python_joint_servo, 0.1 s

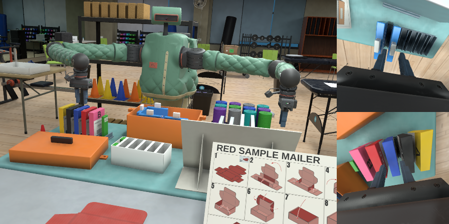R joints 93 43 -93 101 92 -88 57, 795 -178 193, 0 0 -100, 2 -100 0, 36. L joints 76 83 -73 82 88 -93 -84, 677 827 192, 0 0 -100, -99 -13 0, 32. Torso joints 581. Camera 2078 763 586, -91 -32 -27, -34 94 5
right.servo_j([1.625, 0.755, -1.621, 1.769, 1.601, -1.540, 0.990])
right.gripper.move(0.036)
left.servo_j([1.324, 1.451, -1.266, 1.434, 1.532, -1.617, -1.461])
left.gripper.move(0.032)
torso.move(0.581)

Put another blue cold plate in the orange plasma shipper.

left.servo_j([1.320, 1.451, -1.268, 1.434, 1.532, -1.612, -1.461])
